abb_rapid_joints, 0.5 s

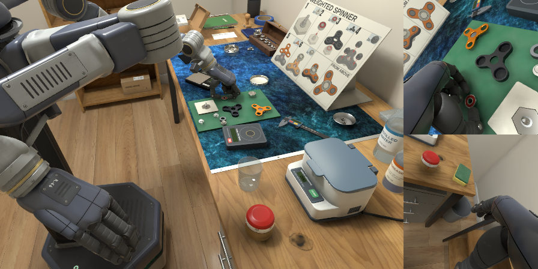R joints 11 100 89 124 -65 -100 -112, 267 -470 187, 0 0 -100, 94 -34 0, 96, tips 15 -12 123, 21 106 124, 4 106 125, -13 107 122, -28 104 102. L joints 44 46 -77 88 32 -63 22, 561 147 8, 0 0 -100, -97 26 0, 14, tips 17 -26 106, 17 -68 107, 6 -43 74, -10 -40 65, -21 -39 59. Torso joints 503. Base. Camera 429 -732 594, 3 76 -65, 100 -9 -5
T_ROB_R: MoveAbsJ [10.7,100.0,89.5,123.7,-64.8,-100.0,-112.4], vmax, fine, tool0;
T_ROB_R: g_MoveTo 96.0;
T_ROB_R: Set_thumb [15.0,-12.0,123.1];
T_ROB_R: Set_index [21.1,105.7,124.2];
T_ROB_R: Set_middle [4.0,106.3,125.3];
T_ROB_R: Set_ring [-12.5,106.7,121.6];
T_ROB_R: Set_little [-28.2,104.4,102.2];
T_ROB_L: MoveAbsJ [44.0,45.9,-76.6,87.7,31.6,-63.3,22.3], vmax, fine, tool0;
T_ROB_L: g_MoveTo 14.4;
T_ROB_L: Set_thumb [16.9,-26.0,105.7];
T_ROB_L: Set_index [17.2,-67.6,107.0];
T_ROB_L: Set_middle [6.1,-43.3,74.1];
T_ROB_L: Set_ring [-9.9,-40.4,65.5];
T_ROB_L: Set_little [-21.5,-38.9,59.2];
Set_torso [503.1];
Set_base [0.0,0.0,0.0];

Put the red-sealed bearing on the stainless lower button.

T_ROB_L: MoveAbsJ [44.1,45.4,-76.8,87.3,31.0,-62.6,22.1], vmax, fine, tool0;
T_ROB_L: g_MoveTo 10.4;
T_ROB_L: Set_thumb [17.9,-29.1,106.0];
T_ROB_L: Set_index [18.1,-64.6,107.3];
T_ROB_L: Set_middle [6.1,-43.4,74.7];
T_ROB_L: Set_ring [-9.9,-40.6,65.9];
T_ROB_L: Set_little [-21.3,-38.9,59.6];
Set_base [-0.1,0.2,0.0];
